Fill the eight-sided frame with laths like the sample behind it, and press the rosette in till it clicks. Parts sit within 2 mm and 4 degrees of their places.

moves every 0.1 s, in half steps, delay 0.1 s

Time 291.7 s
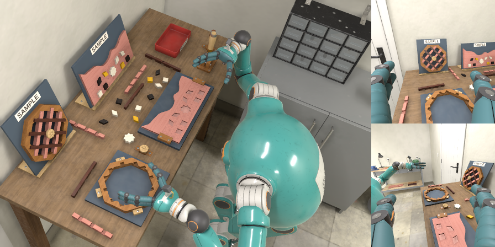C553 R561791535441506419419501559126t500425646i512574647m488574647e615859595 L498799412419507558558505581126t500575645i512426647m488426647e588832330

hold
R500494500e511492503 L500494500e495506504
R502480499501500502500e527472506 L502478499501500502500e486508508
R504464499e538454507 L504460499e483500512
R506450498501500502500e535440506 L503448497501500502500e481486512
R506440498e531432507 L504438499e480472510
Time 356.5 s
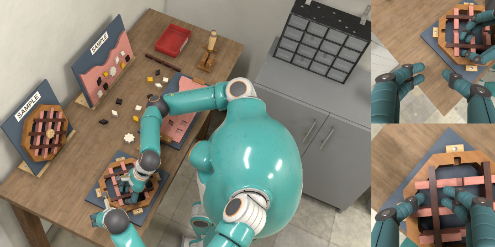C553 R487852427468594491469498595030t500477645i512525646m488522647e511815504 L475835398482587546593500536030t500525646i512477646m488477646e534808319

R501450513501502502500i500497500e489472505
R506440536499506503500i500496500e490470525
R507446564499508503500
R509466586499510506500
R512484599499512506500
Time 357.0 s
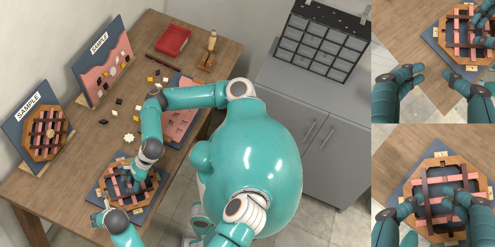C553 R488839437466594492473498596028t500477646i512522646m488522647e510810514 L475835398482587546593500536030t500525646i512477646m488477646e534808319

R513494603499514506500
R514498605500514504500e531504594
R514500605500514504500e539500596
R513502603499512506500e548500595
R513502603499512506500e555498595
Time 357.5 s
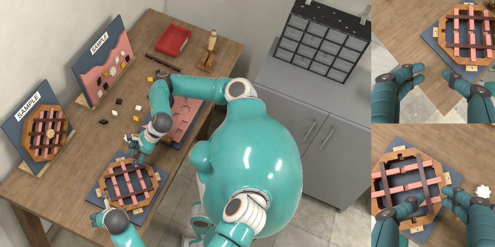C553 R493838468459591496486498599028t500477646i512522646m488522647e521812540 L475835398482587546593500536030t500525646i512477646m488477646e534808319

R513502603500514504500e563494593
R513500603500514504500e574488591
R513500603498514504500e584482592
R513502603499512503500e593476588
R513502603499512503500e601466581
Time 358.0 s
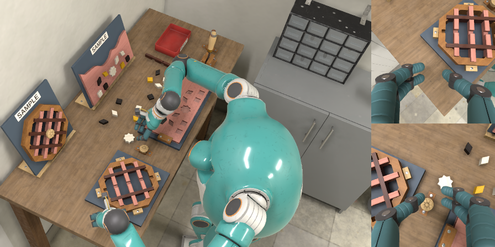C553 R496838494455589500497499600028t500477646i512522646m488522647e542808565 L475835398482587546593500536030t500525646i512477646m488477646e534809319

R513500603499514503500e608452574
R516504604499514503500
R514500605499514503500
R513502600500512500500
R512500590500512500500
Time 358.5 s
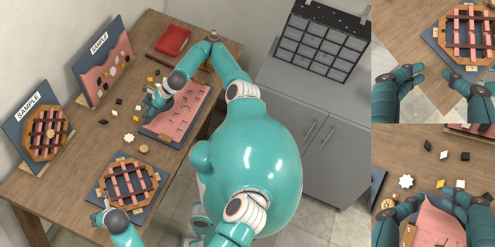C553 R500838523453588505510500600028t500477646i512522646m488522647e573791581 L475835398482587546593500536030t500525646i512477646m488477646e534808319

R512500582500512500500
R508500568500510500500e558384494
R506500551499506498500e538440493
R505500542499504498500e537524503
R507502548500506500500e543558508
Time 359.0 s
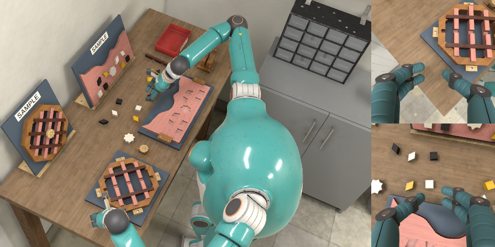C553 R502838540454588508517500599028t500477646i512522646m488522647e588775582 L475835398482587546593500536030t500525646i512477646m488477646e534808319

R508502558500508500500e544558506 Le498500501
R511500578499510498500
R514502597501514497500
R514500605501514497500
R516502604500514496500
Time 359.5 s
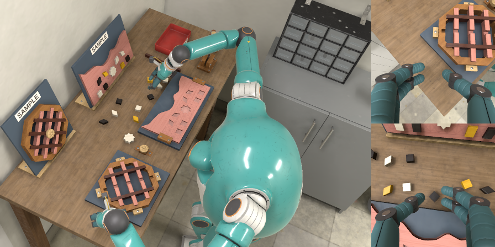C553 R504838561456589511526501597028t500477646i512522646m488522647e601790582 L475835398482587546593500536030t500525646i512477646m488477646e534808319

R515502602500514496500
R513500603501512497500
R513502603501512497500e512502497
R513506603500514496500
R512510601500514496500
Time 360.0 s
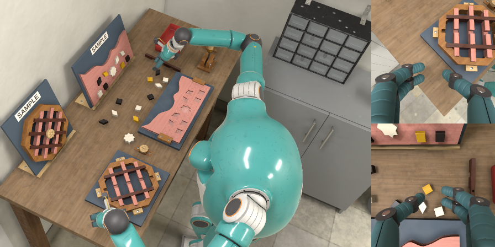C553 R508838590460591515537501593028t500477646i512522646m488522647e606793582 L475835398482587546593500536030t500525646i512477646m488477646e534809319

R511520597501512497500
R511534585501508497500
R509542567502506499500
R506540543
R504532521
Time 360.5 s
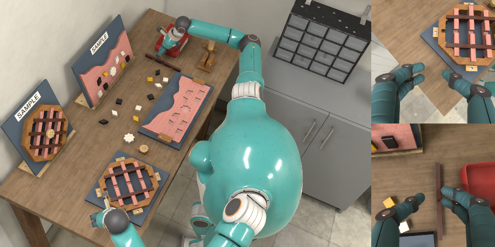C553 R511846613464591518545500589028t500477646i512522646m488522647e604796581 L475835398482587546593500536030t500525646i512477646m488477646e533809319

R500514507
hold
hold
hold
R494510499496502493500
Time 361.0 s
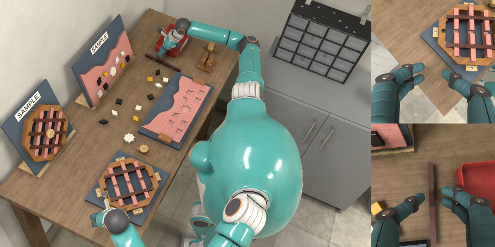C553 R511849614464592518545500589028t500477646i512522646m488522647e604797581 L475835398482587546593500536030t500525646i512477646m488477646e533809319

R489518497493502488500e464484506
R488526500494500490500e465490505
R493532500497500492500
R497534499
R497524499499500498500
